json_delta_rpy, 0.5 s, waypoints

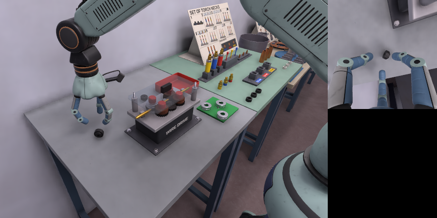R 552 259 72, 0 0 -100, -68 73 0, 51, tips 0 -33 147, 29 17 147, -29 17 147. Base. Camera 68 484 467, 54 -60 -59, -73 -68 3

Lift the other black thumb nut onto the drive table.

{"arm": {"position": {"x": -0.6, "y": -1.4, "z": -44.7}, "rotation": {"roll": 0.4, "pitch": -0.1, "yaw": 1.5}, "grip": 0.35, "thumb": {"thumb_x": 0.0, "thumb_y": 0.1, "thumb_z": 0.0}, "index": {"index_x": -1.0, "index_y": -1.0, "index_z": 0.0}, "middle": {"middle_x": 1.0, "middle_y": 0.0, "middle_z": 0.0}}, "base": {"forward": -0.1, "left": 0.1, "turn_left": 0.0}}
